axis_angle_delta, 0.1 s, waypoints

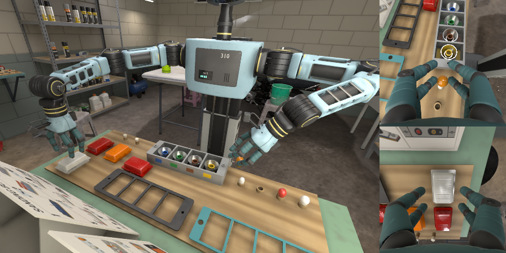R 585 -365 84, 0 0 -100, 1 -100 0, 63, tips 19 -40 131, 19 40 131, -19 40 131, -19 -40 131. L 387 184 122, 9 -60 -79, -99 -15 0, 19, tips 19 18 131, 19 -17 131, -19 -18 131, -19 18 131. Base. Camera 878 236 464, -81 -37 -47, -43 90 4

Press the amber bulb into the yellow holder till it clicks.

right position: 0.0 -0.1 0.0; rotation: 0.99 -0.11 -0.02 0.1; gripper: 6.3; thumb: 0.0 0.0 0.0; index: 0.0 0.0 0.0; middle: 0.0 0.0 0.0; ring: 0.0 0.0 0.0
left position: -0.6 -6.3 -0.2; rotation: -0.28 -0.11 -0.95 1.3; gripper: 1.9; thumb: 0.0 0.0 0.0; index: 0.0 0.0 0.0; middle: 0.0 0.4 -0.1; ring: 0.0 -0.4 -0.1
base: 0.0 0.1 0.0
